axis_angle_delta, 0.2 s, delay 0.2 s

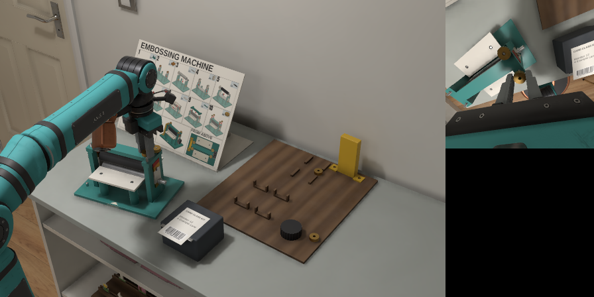R 530 -86 183, -1 -1 -100, -48 -88 1, 24. Base. Camera -660 -690 1117, 77 26 -58, 29 -96 -3

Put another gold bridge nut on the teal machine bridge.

position: 0.0 0.2 -0.6; rotation: 0.36 -0.24 0.90 1.3; gripper: 0.0
base: 0.0 0.0 0.0
